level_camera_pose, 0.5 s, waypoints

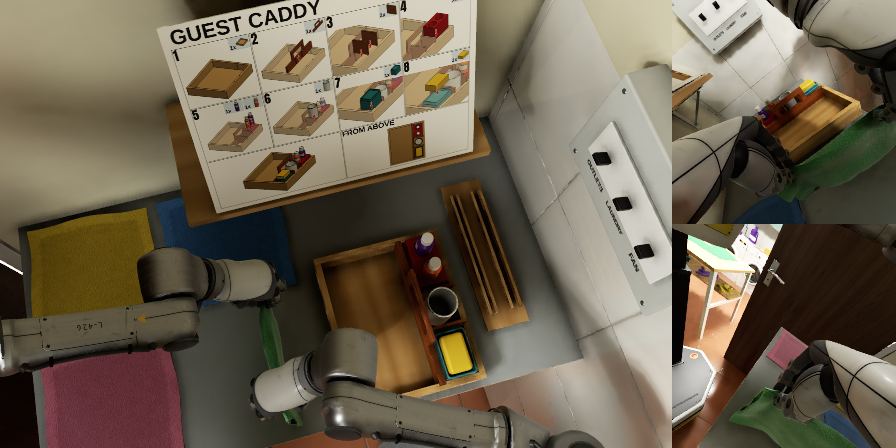R -82 1072 68, -3 100 -2, -97 -3 -25, 0, tips 18 47 132, 25 62 135, 6 61 135, -11 56 131. L -125 1071 242, 2 100 0, -97 2 -25, 0, tips 18 -47 133, 24 -62 136, 7 -61 135, -11 -54 131. Base. Camera 2083, 1 94 34, 100 -1 0
R479768267497600498403497475000t500500500i500500500m500500500r500500500 L469768311502600500403502475000t500500500i500500500m500500500r500500500 B500500500

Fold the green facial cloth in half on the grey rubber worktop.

R475782266497600499403497475000t502523489i497483493m500493496 L465782310503600501403503475000t502477489i498519492m499508496
